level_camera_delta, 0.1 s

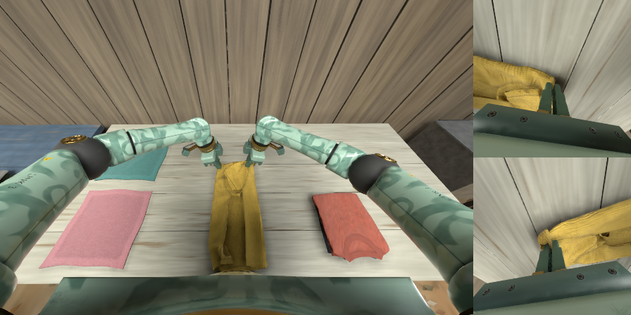R 48 543 391, -26 97 1, 0 2 -100, 3. L -78 558 392, 24 97 -2, 0 2 100, 4. Base. Head 0 52. Camera 1380, 0 79 61, 100 0 0

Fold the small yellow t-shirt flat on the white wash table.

R501481500502500500502 L500482495503500500502 B500500500
